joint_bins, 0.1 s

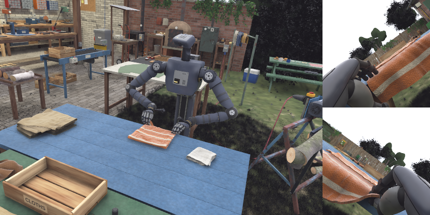R joints 13 49 -71 120 -67 -55 103, 445 -111 816, 74 20 -65, 62 17 76, 0, tips 16 35 123, 21 47 125, 5 44 124, -12 46 122, -28 49 109. L joints 14 46 -77 114 -72 -60 108, 439 111 783, 75 -17 -64, -63 14 -77, 67, tips 15 -6 124, 21 -88 126, 4 -88 126, -12 -88 121, -27 -88 110. Torso joints 670. Base. Camera 1920 585 1621, -86 -35 -38, -41 91 9

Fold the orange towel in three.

128 128 128 128 128 128 128 0 128 128 128 128 128 128 128 128 128 128 128 128 128 128 128 129 128 128 127 129 129 128 169 128 128 128 128 128 128 128 128 128 128 128 128 128 128 128 128 128 128 128
